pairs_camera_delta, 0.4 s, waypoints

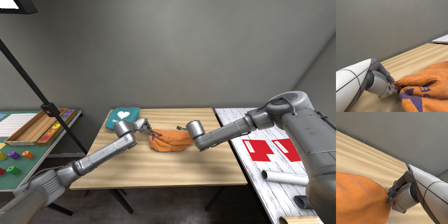R 168 163 806, 0 74 68, 46 -60 65, 0, tips 18 46 132, 25 61 135, 6 62 135, -11 57 131. L -123 127 816, 39 62 68, -11 76 -63, 0, tips 17 -44 135, 22 -59 137, 6 -49 133, -12 -51 132. Base. Camera 677, 0 -76 -65

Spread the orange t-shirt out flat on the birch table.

R: position x=-1 y=-33 z=-16 rotation rx=+2.2 ry=-3.4 rz=-1.7 thumb thumb_x=+1 thumb_y=+16 thumb_z=-7 index index_x=-2 index_y=-12 index_z=-4 middle middle_x=+0 middle_y=-6 middle_z=-3 ring ring_x=+0 ring_y=-1 ring_z=+0 | L: position x=+0 y=-28 z=-20 thumb thumb_x=+3 thumb_y=-27 thumb_z=-11 index index_x=+0 index_y=+19 index_z=-8 middle middle_x=+0 middle_y=+2 middle_z=-1 ring ring_x=+0 ring_y=+0 ring_z=+0 | base forward=+0 left=+0 turn_left=+0.0
